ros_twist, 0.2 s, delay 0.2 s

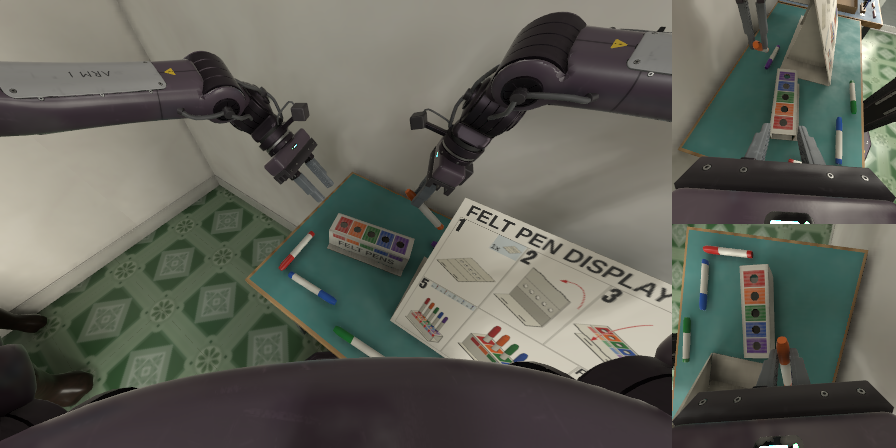R 462 -205 157, 2 25 -97, 92 -39 -8, 16. L 491 4 167, -31 -62 -72, -90 44 0, 38. Base. Camera 129 -5 535, 58 -3 -81, -6 -100 0

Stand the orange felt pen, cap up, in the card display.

right_twist: {linear: {x: -0.006, y: 0.144, z: 0.039}, angular: {x: 0.63, y: -0.19, z: 0.19}}
right_gripper: {position: 0.000}
left_twist: {linear: {x: 0.000, y: 0.000, z: 0.000}, angular: {x: 0.00, y: 0.00, z: 0.00}}
left_gripper: {position: 0.038}
cmd_vel: {linear: {x: 0.000, y: 0.000}, angular: {z: 0.00}}
